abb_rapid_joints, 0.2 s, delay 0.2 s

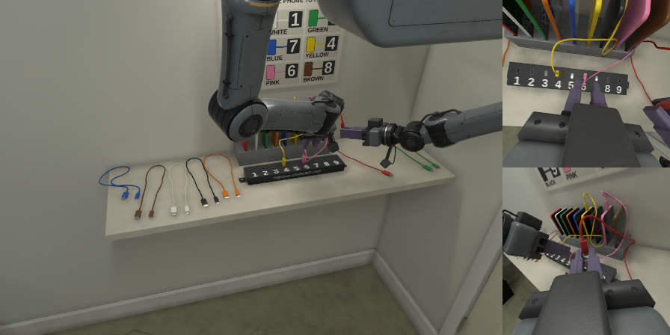R joints -20 25 -21 86 -13 20 13, 389 -146 939, 76 60 -25, 60 -79 -10, 11. L joints 13 9 -71 81 30 -60 40, 407 -34 906, 53 -5 -85, -8 -100 1, 21. Torso joints 748. Base. Camera -553 434 1514, 80 -23 -56, -27 -96 1
T_ROB_R: MoveAbsJ [-19.6,24.9,-21.0,85.9,-13.5,19.6,13.4], vmax, fine, tool0;
T_ROB_R: g_MoveTo 11.0;
T_ROB_L: MoveAbsJ [12.5,8.8,-70.9,80.6,29.7,-59.6,40.1], vmax, fine, tool0;
T_ROB_L: g_MoveTo 21.4;
Set_torso [748.3];
Set_base [0.0,0.0,0.0];

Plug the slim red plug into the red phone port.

T_ROB_R: MoveAbsJ [-13.0,23.5,-26.2,77.2,-15.1,35.7,6.4], vmax, fine, tool0;
T_ROB_R: g_MoveTo 0.0;
T_ROB_L: MoveAbsJ [13.4,16.7,-72.7,100.1,26.4,-65.9,30.7], vmax, fine, tool0;
Set_base [-0.1,0.0,0.0];
